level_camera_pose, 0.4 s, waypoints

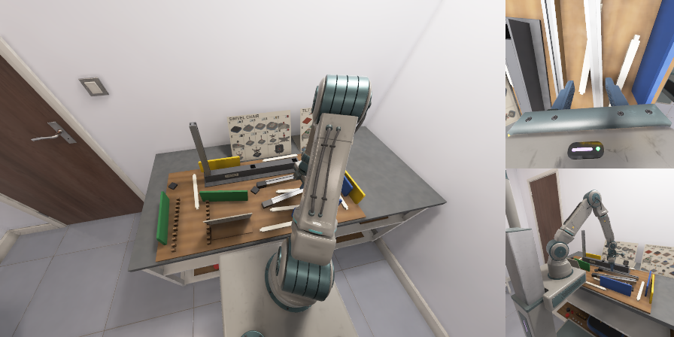R 240 710 520, -1 99 16, 37 15 -92, 54. Base. Head -11 49. Camera 854, 0 76 65, 100 0 0
R560678380499599516537515408054 B500500500 E500500

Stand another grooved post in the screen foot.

R560704380498599516537516409054 E501500
